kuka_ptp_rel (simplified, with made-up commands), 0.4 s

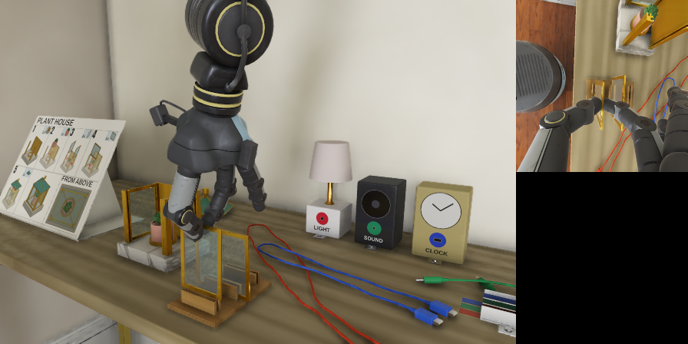R joints 52 64 22 121 3 -2 -33, 535 -180 138, 20 27 -94, 96 -22 15, 0, tips 0 -11 175, 30 110 169, 0 9 177, -30 110 169. Torso joints 810. Camera 66 -447 318, 92 35 -19, 36 -93 0

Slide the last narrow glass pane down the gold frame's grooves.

PTP_REL {A1 -0.07, A2 -9.43, A3 2.60, A4 4.92, A5 7.03, A6 0.28, A7 7.77}
SET_index({index_x 0.0, index_y -7.4, index_z 3.9})
SET_ring({ring_x 0.0, ring_y -7.4, ring_z 4.9})
